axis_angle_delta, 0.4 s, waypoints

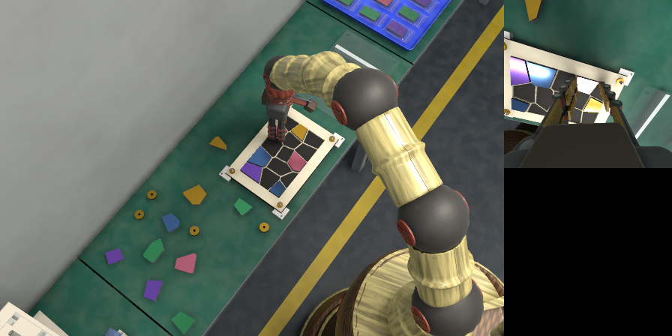R 525 -387 38, -1 0 -100, 9 -100 -1, 46. Base. Camera 261 308 1520, 18 -34 -92, -92 -40 -3

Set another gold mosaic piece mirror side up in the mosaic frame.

position: 0.1 0.0 0.7; rotation: -0.66 -0.75 -0.02 0.1; gripper: 5.9
base: 0.0 0.0 0.0
